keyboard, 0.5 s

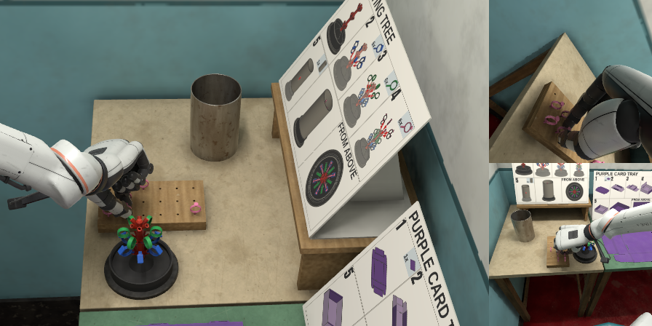R -154 1104 1025, 35 93 11, -5 -9 99, 0, tips 21 55 177, 23 78 178, 9 62 105, -14 57 93, -30 55 84. Base. Camera 1157, 4 69 72, 100 -6 0

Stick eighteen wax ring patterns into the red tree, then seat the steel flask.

> r13 s1 thumb 1 5 -1 index 2 -6 -1 middle 0 -1 -5 ring 0 -1 -3 little 1 0 -4
